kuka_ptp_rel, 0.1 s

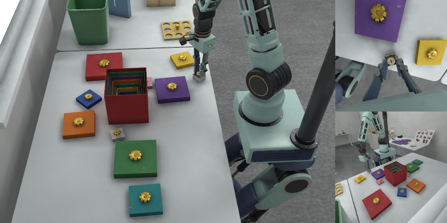R joints 50 21 -15 127 10 33 -104, 199 -333 850, 0 0 -100, 53 -85 0, 26. Torso joints 305. Base. Camera 390 899 1857, -3 -70 -71, -100 5 0

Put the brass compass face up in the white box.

GRIP(22.8)
